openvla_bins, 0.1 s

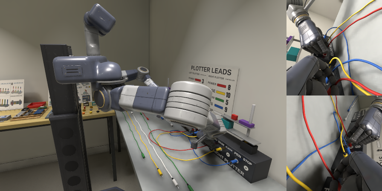R 335 257 732, 53 76 37, -31 -23 92, 0, tips 19 38 104, 20 52 106, 7 45 63, -10 42 56, -22 41 51. L 280 217 868, 54 81 23, -29 -8 95, 0, tips 18 -37 106, 20 -52 108, 6 -43 64, -10 -41 58, -21 -41 52. Base. Camera 486, -1 -96 -27

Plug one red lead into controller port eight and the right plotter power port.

128 128 128 128 128 128 0 128 128 128 128 128 128 128 128 128 128 128 128 128 128 128 128 128 128 128 128 128 1 128 126 126 128 130 126 128 128 128 128 128 128 128 128 128 128 128 128
